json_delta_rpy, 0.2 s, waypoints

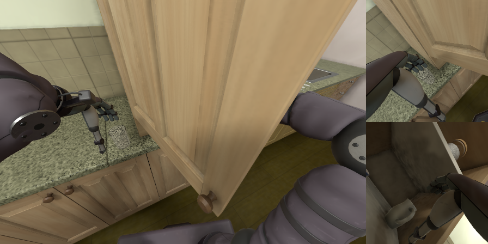R 720 -213 1179, 93 6 -35, 30 41 86, 114, tips 15 -25 137, 21 109 141, 3 109 141, -12 110 136, -28 107 120. L 368 181 1137, 4 -14 -99, -100 -1 -3, 114, tips 15 24 137, 21 -109 141, 4 -109 140, -13 -110 136, -28 -111 118. Camera 56 -10 1423, 75 -9 -65, -12 -99 0

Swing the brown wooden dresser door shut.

{"right": {"position": {"x": -36.2, "y": -49.0, "z": 1.6}, "rotation": {"roll": -0.2, "pitch": -1.9, "yaw": 0.2}, "thumb": {"thumb_x": 0.2, "thumb_y": -0.4, "thumb_z": 0.2}, "index": {"index_x": 0.1, "index_y": 0.2, "index_z": 0.3}, "middle": {"middle_x": 0.0, "middle_y": 0.2, "middle_z": 0.0}, "ring": {"ring_x": -0.5, "ring_y": 0.6, "ring_z": -0.3}, "little": {"little_x": -0.1, "little_y": 3.8, "little_z": -2.5}}, "left": {"position": {"x": -18.6, "y": -12.0, "z": -6.3}, "rotation": {"roll": 0.8, "pitch": 0.0, "yaw": -2.3}}}
